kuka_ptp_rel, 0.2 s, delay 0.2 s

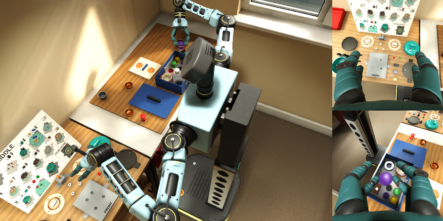R joints 89 82 -83 74 -49 115 161, 374 -428 280, -28 65 -71, 92 39 0, 51, tips 19 -41 135, 19 26 134, -19 17 133, -19 -26 132. L joints 84 115 -67 136 -94 67 -60, 404 418 311, 61 5 -79, 9 -100 0, 112, tips 19 66 131, 19 -66 131, -19 -66 131, -19 66 131. Torso joints 717. Base. Camera -171 633 1316, 32 -48 -82, -89 -46 -7

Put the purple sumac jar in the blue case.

SET_base({forward 4.2, left 6.4, turn_left -0.67})
